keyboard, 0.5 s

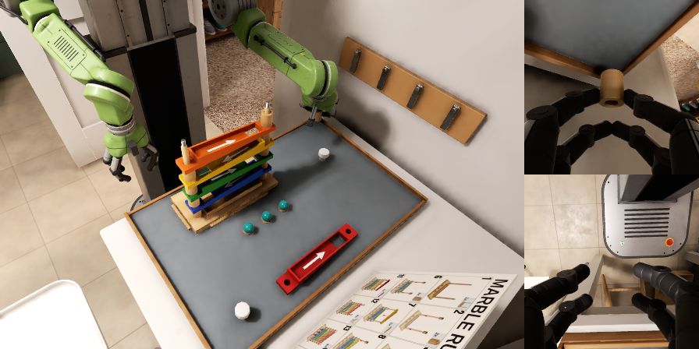R -291 647 557, -5 100 7, 79 0 62, 44, tips 18 -30 146, 18 30 147, -18 30 146, -18 -30 147. L 214 614 803, 24 77 59, -93 0 37, 19, tips 18 17 147, 18 -18 147, -18 -5 142, -18 7 142. Base. Camera 1446, 4 76 65, 100 -6 0

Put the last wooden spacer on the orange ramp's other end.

L> a16 r64 s87 e15 x15
